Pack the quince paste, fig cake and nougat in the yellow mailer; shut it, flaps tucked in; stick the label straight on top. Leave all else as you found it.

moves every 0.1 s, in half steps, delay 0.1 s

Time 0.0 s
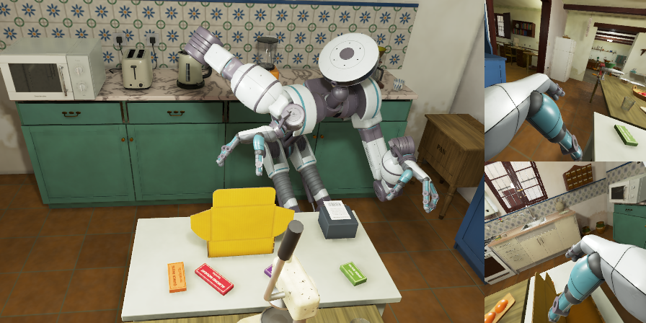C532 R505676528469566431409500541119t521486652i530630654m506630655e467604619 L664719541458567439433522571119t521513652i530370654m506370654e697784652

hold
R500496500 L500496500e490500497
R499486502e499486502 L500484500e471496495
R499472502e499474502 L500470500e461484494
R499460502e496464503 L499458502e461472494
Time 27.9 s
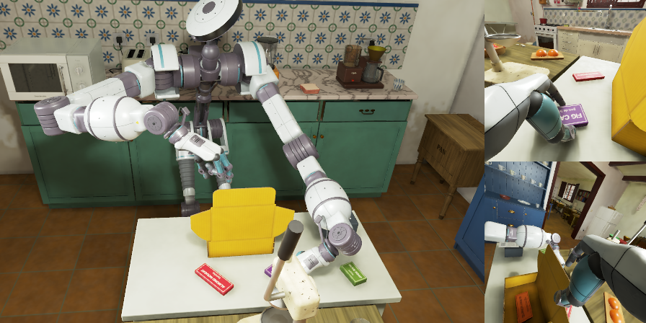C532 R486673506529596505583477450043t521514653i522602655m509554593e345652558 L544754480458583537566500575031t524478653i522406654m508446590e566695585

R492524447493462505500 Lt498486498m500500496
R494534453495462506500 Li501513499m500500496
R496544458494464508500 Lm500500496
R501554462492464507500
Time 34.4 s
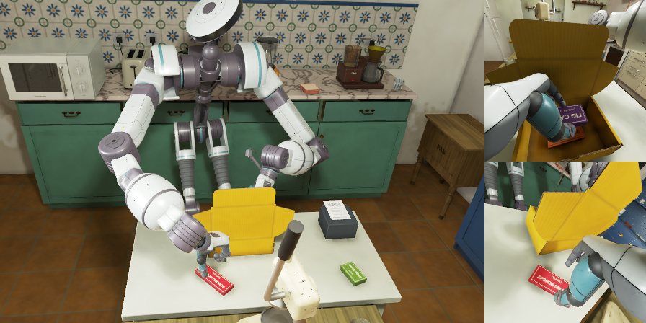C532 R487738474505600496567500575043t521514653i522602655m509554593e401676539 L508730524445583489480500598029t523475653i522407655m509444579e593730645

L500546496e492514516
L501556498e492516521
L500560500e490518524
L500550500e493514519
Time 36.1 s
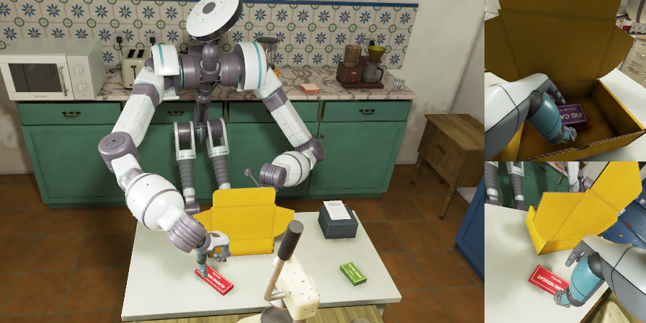C532 R487738474505600496567500575043t521514653i522602655m509554593e401676539 L508749524445583489481500598039t522482653i521400655m509445587e590735651

R503542504498498499500t500505500i500495500 L500444500
R501548503 L504424502t500496500i500503500
R500542500t500504500i500495500 L508412506t500493500i500507500m500500501
R500530500t500504500i500495500 L529418514500498504500t500490500i501510500
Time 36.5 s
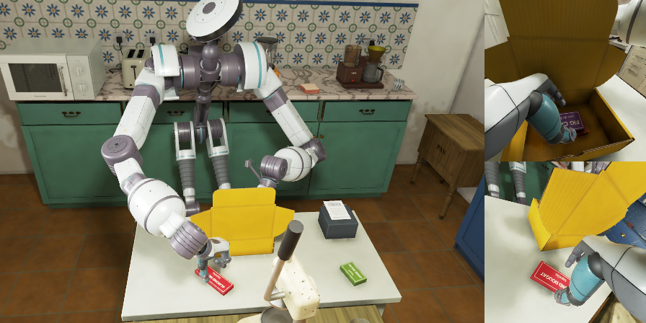C532 R488746475505600495566500576037t522518653i522598655m509554593e403680540 L508738524445583489480500598038t521482653i521402655m509446593e592733648

R502524501i500495500 L563440522497494510500t500489500i501511500e549470533
R502514501t500499500i500495500 L590462526497494512500t500490500i502511500
R502506501i500494500 L603478526496494513500t500491500i501506500
Re501494498 L607486519496492513500t500497500i501505500
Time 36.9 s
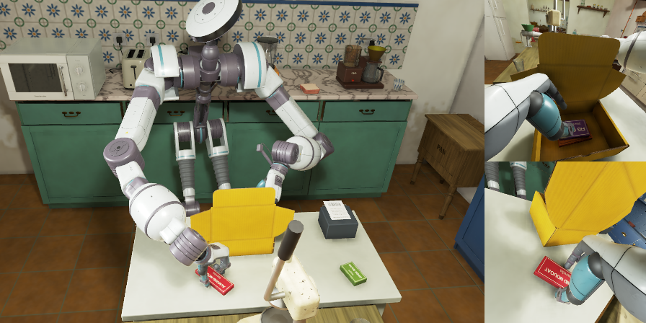C532 R487751475505600495566500575033t522520653i522593655m509554593e404682540 L520724528441580485477501597019t522470653i523415655m509446593e601726653

Ri501494500 L607490512497492512500i500501500
Ri501494500 L606492503497492512500t500498499i500505499m500500499
Ri501494500 L605494491497492514500t500499500i500501500m499500500
Ri501493500 L600494473497492514500t500498500i500502500
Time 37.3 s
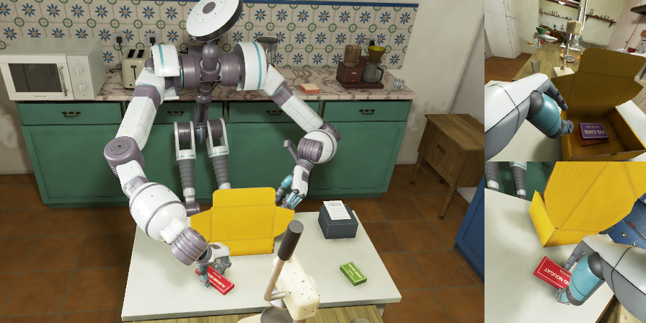C532 R488751475506600495566500576032t521519653i522589655m509554593e404681540 L542721531435573480471501596013t522466653i523419655m509446593e611720669

Ri501492500 L593494452496494513500t500495499i500505499m500500498
Rt500503500i501495499 L572496435496494513500t500499500i500501500m501500500
Rt500509499i501491498m500500498 L546496424497494514500i500498500m500500501
Rt501514498i502487496m500499496 L516496435497496510500
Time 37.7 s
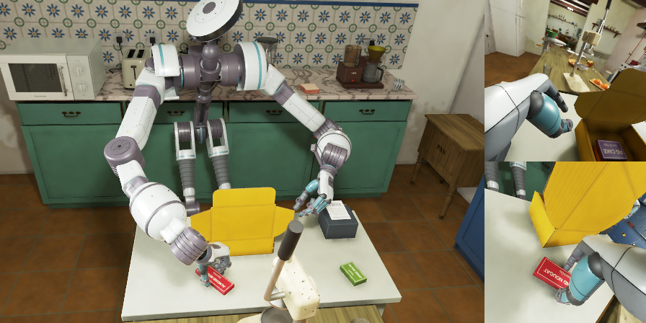C532 R488751475506600495566500576031t521519653i522586656m509554593e404682540 L562719522429565475467500594007t522462653i524423654m509446592e613717669

Rt501514498i502485496 L491498460
Rt501514498i502484496m500500496 L482500482
Ri502485497m500500496 L487500494500498500500
Rm500500496
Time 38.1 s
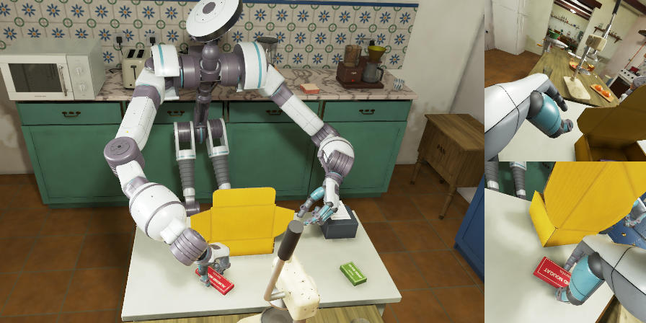C532 R488751475506600495566500575027t521522653i523585655m509554589e404681540 L562718512426562473466500594010t522464653i524420655m508446593e609719660

Rm500500496
hold
Rm500500496
hold
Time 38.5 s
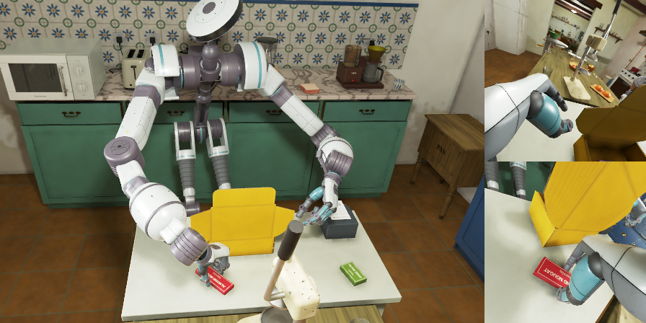C532 R488751475506600495566500575027t521522653i523585655m509554584e404682540 L562718512426561473465500594010t522464653i524420655m508446593e609720660

Rm500500496
hold
Rm500501498 L499502497
hold
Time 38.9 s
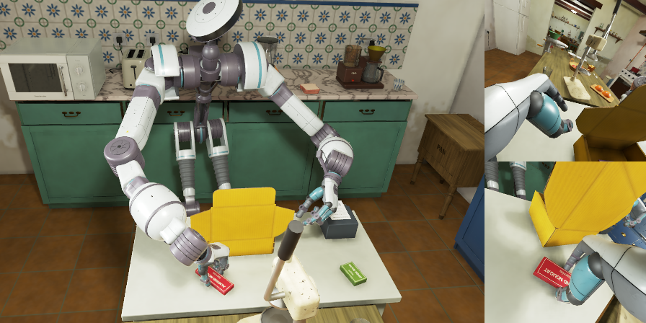C532 R488751475506600495566500575027t521522653i523585655m509554580e404682540 L562718512426561472465500594010t522464653i524420655m508446593e609720660

hold
R498496499 L500500500
R498482499
R501454498500502500500
